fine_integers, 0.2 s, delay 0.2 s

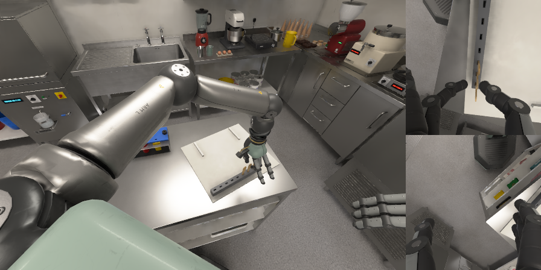R 378 -306 367, 0 0 -100, 0 100 0, 126, tips 0 -75 145, 23 74 147, 0 74 147, -23 74 147. L 570 13 139, -5 -5 -100, 58 81 -7, 18, tips 0 19 145, 23 -99 132, 0 -17 146, -23 -102 129. Base. Head 25 47. Camera 128 32 749, 61 29 -74, 43 -90 0
37774,-30578,36653,-14,-31407,-29,12610,0,-7530,14509,2303,7364,14674,0,7364,14674,-2303,7364,14674,57036,1278,13871,-9417,-29633,958,1791,0,1870,14459,2303,-9939,13201,0,-1692,14630,-2303,-10240,12928,0,0,0,4430,8240

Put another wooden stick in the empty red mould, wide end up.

37749,-30596,36651,-11,-31405,-22,12610,0,-7528,14510,2303,7360,14675,0,7360,14675,-2303,7360,14675,56589,2157,12395,-9423,-29632,951,1689,0,1770,14459,2303,-10239,12901,0,-1592,14630,-2303,-10231,12938,10,-5,3,4411,8240
